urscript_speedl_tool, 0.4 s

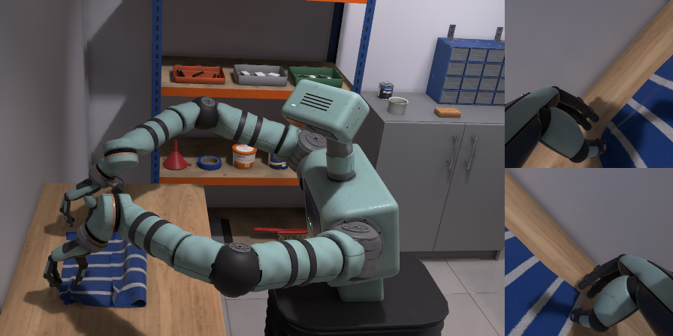R -356 808 1268, -2 100 0, -99 -2 -13, 26, tips 11 19 104, 21 58 107, 3 57 106. L -320 808 1029, -2 100 0, 99 2 13, 23, tips 11 -20 104, 20 -56 106, 3 -56 106. Base. Camera 850, 4 45 89, 100 -8 0

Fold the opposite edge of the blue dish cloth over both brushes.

speedl(in_tool([0.006, 0.021, 0.009, 0.04, 0.00, 0.00]), a=5) # right
rq_move(130) # right
set_thumb([0.003, -0.010, 0.001]) # right
set_index([-0.005, 0.013, -0.004]) # right
set_middle([-0.001, 0.022, 0.002]) # right
speedl(in_tool([0.001, -0.011, 0.009, -0.05, 0.01, 0.00]), a=5) # left
rq_move(132) # left
set_thumb([0.004, 0.015, 0.000]) # left
set_index([-0.006, -0.019, -0.004]) # left
set_middle([0.000, -0.022, -0.001]) # left
set_base([0.000, 0.000, 0.000])
